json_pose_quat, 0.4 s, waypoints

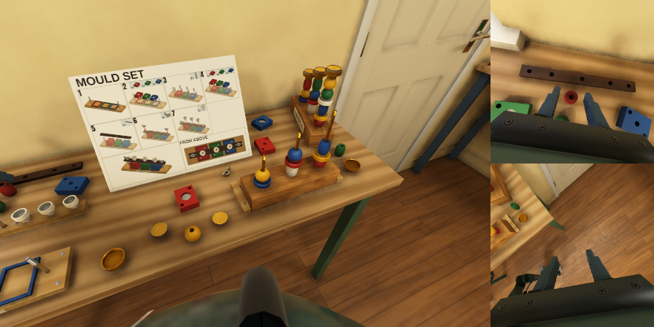R 423 -522 301, 25 0 -97, 0 -100 0, 51. L 466 664 58, 53 20 -82, 35 -94 0, 45. Base. Camera 111 4 500, 71 4 -70, 5 -100 0
{"right": {"position": [0.423, -0.522, 0.301], "rotation": [0.002, 0.992, 0.000, 0.126], "gripper": 0.051}, "left": {"position": [0.466, 0.664, 0.058], "rotation": [0.053, -0.939, -0.172, -0.293], "gripper": 0.045}, "base": [0.000, 0.000, 0.000]}

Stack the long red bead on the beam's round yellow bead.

{"left": {"position": [0.467, 0.664, 0.028], "rotation": [0.052, -0.939, -0.172, -0.294]}}
